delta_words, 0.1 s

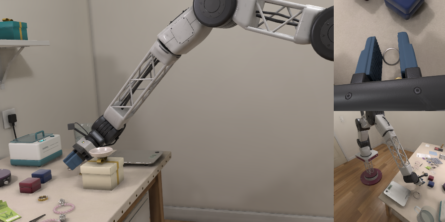R -379 384 1228, -71 56 -43, -52 0 86, 24. Camera 437, -1 17 99, 100 6 0

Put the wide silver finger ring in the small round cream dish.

R right 7 up 47 near 5 cw 1 close 6
